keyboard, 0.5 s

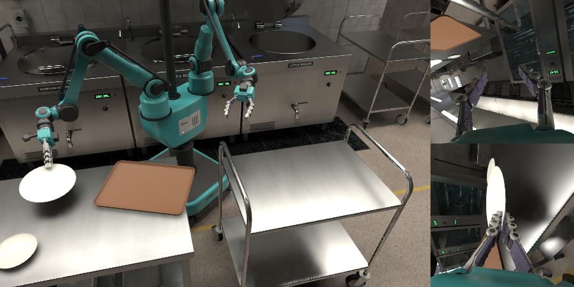R -703 873 988, 30 43 -85, -14 90 41, 3. L 91 707 1119, -28 26 -92, 95 -7 -31, 78. Camera 1699, 0 61 79, 100 0 0

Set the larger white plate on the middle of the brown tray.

R> d101 s7 q16 x3 L> a20 f18 s13 k5 e10 l13 x60
